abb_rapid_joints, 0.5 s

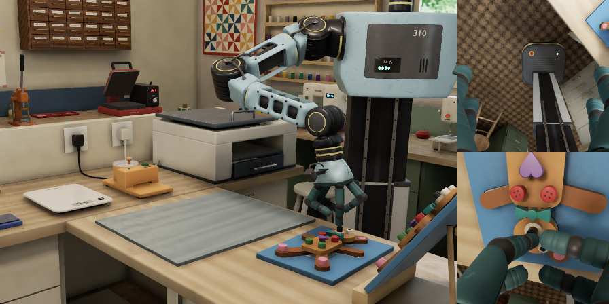R joints 48 58 -73 110 -118 66 3, 441 -203 67, 15 17 -97, -64 -73 -23, 0, tips 1 -1 133, 19 13 106, -19 13 106, -19 -12 106. L joints 110 39 -83 109 -69 103 -16, 398 112 399, 0 0 -100, 0 -100 0, 112, tips 19 66 131, 19 -66 131, -19 -66 131, -19 66 131. Torso joints 852. Base. Camera 1587 -414 455, -98 -3 -21, -3 100 2
T_ROB_R: MoveAbsJ [47.9,58.1,-73.3,109.9,-117.8,65.8,2.6], vmax, fine, tool0;
T_ROB_R: g_MoveTo 0.0;
T_ROB_R: Set_thumb [0.8,-1.1,133.1];
T_ROB_R: Set_index [18.6,13.1,105.8];
T_ROB_R: Set_middle [-18.6,12.9,105.8];
T_ROB_R: Set_ring [-18.6,-12.2,105.9];
T_ROB_L: MoveAbsJ [109.7,39.1,-82.8,109.1,-68.6,103.0,-16.5], vmax, fine, tool0;
T_ROB_L: g_MoveTo 111.7;
T_ROB_L: Set_thumb [18.6,66.1,131.0];
T_ROB_L: Set_index [18.6,-66.1,131.0];
T_ROB_L: Set_middle [-18.6,-66.1,131.0];
T_ROB_L: Set_ring [-18.6,66.2,131.0];
Set_torso [852.5];
Set_base [0.0,0.0,0.0];

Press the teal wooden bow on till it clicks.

T_ROB_R: MoveAbsJ [47.8,57.2,-73.0,105.0,-116.1,64.4,-1.6], vmax, fine, tool0;
T_ROB_R: Set_thumb [0.9,-0.1,132.4];
T_ROB_R: Set_index [18.6,12.9,105.6];
T_ROB_R: Set_middle [-18.6,13.0,105.8];
T_ROB_R: Set_ring [-18.6,-12.3,105.8];
T_ROB_L: MoveAbsJ [109.7,39.2,-82.7,109.5,-68.6,103.0,-16.2], vmax, fine, tool0;
Set_base [0.1,0.0,0.0];
